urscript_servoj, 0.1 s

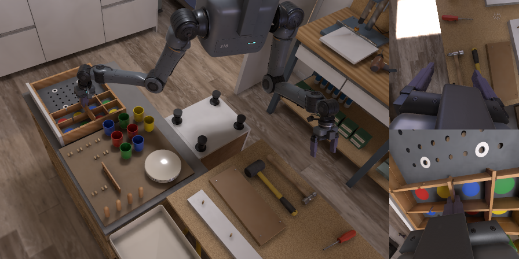R joints -3 14 122 74 -15 -81 54, -147 -703 89, 5 -16 -99, -33 93 -17, 5. L joints 10 -3 8 110 -3 -90 -6, 559 280 306, 50 0 -87, 0 -100 1, 94. Torso joints 579. Camera 1136 -646 1443, -57 27 -78, 30 95 11
servoj([-0.0471, 0.2390, 2.1367, 1.2986, -0.2595, -1.4075, 0.9351]) # right
rq_move(241) # right
servoj([0.1751, -0.0551, 0.1367, 1.9254, -0.0455, -1.5736, -0.0995]) # left
rq_move(0) # left
set_torso([0.579])

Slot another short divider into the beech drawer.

servoj([-0.0467, 0.2355, 2.1378, 1.2990, -0.2596, -1.4045, 0.9329]) # right
rq_move(255) # right
